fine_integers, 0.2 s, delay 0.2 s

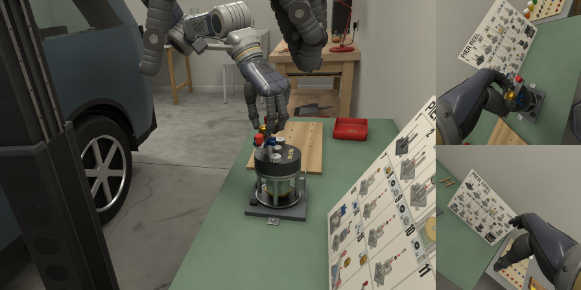R 369 -393 1248, 0 0 -100, 100 0 0, 96, tips 15 -12 123, 21 106 124, 4 106 125, -13 107 122, -28 104 102. L 412 -14 1038, -1 0 -100, -64 77 0, 29, tips 15 -25 124, 24 -68 126, 6 -69 125, -10 -40 65, -21 -39 57. Base. Camera 387 -644 1288, -11 90 -42, 99 8 -8
36885,-39255,124789,-22184,-22189,14,9600,1493,-1203,12306,2112,10564,12424,394,10632,12533,-1255,10668,12163,-2815,10435,10223,41233,-1407,103780,10672,-29476,43,2873,1487,-2490,12436,2387,-6844,12563,583,-6881,12516,-981,-3993,6457,-2138,-3943,5690,0,0,0

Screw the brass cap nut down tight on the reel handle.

36840,-39329,124777,-22189,-22193,7,9600,1492,-1201,12307,2112,10562,12425,393,10631,12533,-1256,10666,12164,-2816,10434,10224,41332,-1345,103673,22164,-22291,-67,2828,1486,-2452,12436,2389,-6833,12565,583,-6791,12517,-982,-3999,6603,-2086,-3957,5824,-4,8,1
